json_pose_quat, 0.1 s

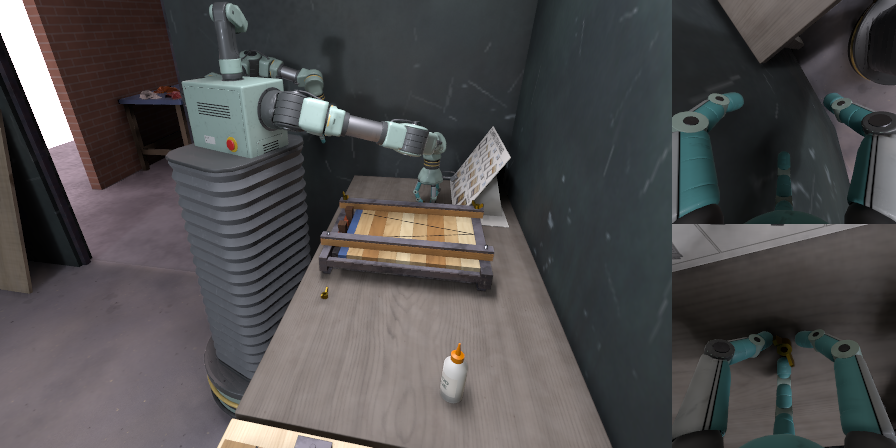R 523 -475 15, 0 0 -100, -95 33 0, 31, tips 0 -23 146, 20 12 147, -20 12 146. L 547 33 220, 23 -8 -97, -93 -31 -20, 100, tips 0 58 147, 51 -29 146, -50 -29 147. Base. Camera -790 -963 663, 71 51 -48, 57 -82 -3
{"right": {"position": [0.523, -0.475, 0.015], "rotation": [0.002, 0.581, -0.814, 0.000], "gripper": 0.031, "thumb": [0.000, -0.023, 0.146], "index": [0.020, 0.012, 0.147], "middle": [-0.020, 0.012, 0.146]}, "left": {"position": [0.547, 0.033, 0.220], "rotation": [0.037, -0.800, 0.588, -0.117], "gripper": 0.100, "thumb": [0.000, 0.058, 0.147], "index": [0.051, -0.029, 0.146], "middle": [-0.050, -0.029, 0.147]}, "base": [0.000, 0.000, 0.000]}

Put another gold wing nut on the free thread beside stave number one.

{"right": {"position": [0.522, -0.475, 0.014], "rotation": [0.001, 0.581, -0.814, 0.001]}, "left": {"thumb": [0.000, 0.058, 0.146], "middle": [-0.051, -0.029, 0.146]}}
